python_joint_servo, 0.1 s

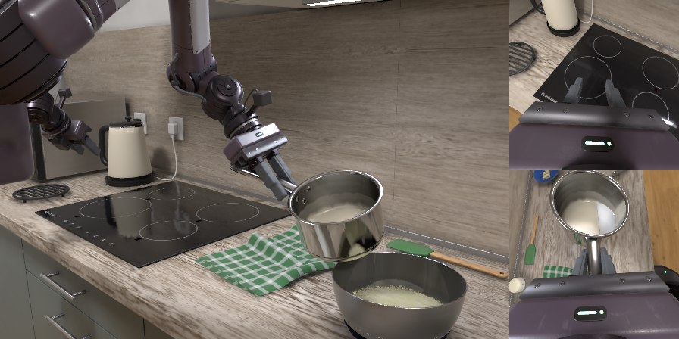R joints 127 2 -146 100 -73 16 77, 506 -243 211, 14 -63 -77, -99 -7 -13, 23. L joints -11 23 37 126 -62 -62 72, 471 457 206, 69 32 -64, 42 -91 0, 44. Torso joints 870. Camera -128 -831 446, 67 71 -22, 72 -69 -3
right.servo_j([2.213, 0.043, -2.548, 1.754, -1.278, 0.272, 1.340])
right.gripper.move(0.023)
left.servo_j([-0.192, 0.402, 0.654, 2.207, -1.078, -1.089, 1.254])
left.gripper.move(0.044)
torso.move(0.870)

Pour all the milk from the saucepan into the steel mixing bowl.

right.servo_j([2.195, 0.156, -2.552, 1.744, -1.277, 0.047, 1.295])
right.gripper.move(0.000)
left.servo_j([-0.195, 0.402, 0.656, 2.207, -1.078, -1.088, 1.254])
